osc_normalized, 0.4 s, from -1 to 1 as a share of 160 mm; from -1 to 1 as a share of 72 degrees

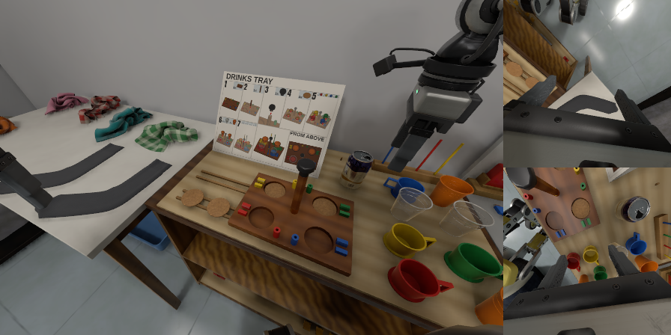R 328 -348 243, 0 1 -100, 69 -73 -1, 76. L 346 299 244, 0 0 -100, 0 100 0, 110. Base. Head -13 41. Camera 122 -18 445, 73 -16 -66, -22 -98 0

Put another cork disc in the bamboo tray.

[-0.002, -0.006, 0.000, 0.000, 0.000, 0.000, -0.39, 0.000, 0.000, 0.000, 0.000, 0.000, 0.000, -1.00, 0.000, 0.000, -0.178, 0.000, 0.000]
